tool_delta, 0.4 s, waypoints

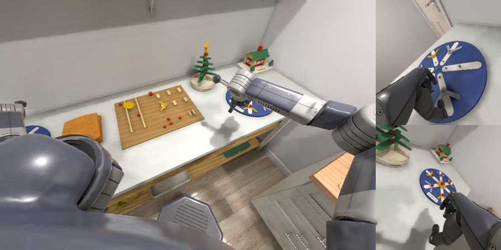R 234 453 448, 0 100 0, 64 0 76, 26, tips 16 18 107, 16 75 108, 6 44 74, -10 40 66, -22 39 60. L -780 550 288, -2 100 -1, 93 2 36, 26, tips 16 -18 106, 16 -75 108, 7 -43 74, -10 -40 66, -21 -39 59. Base. Head 20 53. Camera 585, 0 80 60, 100 0 0

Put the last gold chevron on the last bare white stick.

R500500500500500500499t500500500i501500500m500500500l500500500 L508643462499500502499t500500500i500500500m500500499r500500500l501500499 B500500500 E499500
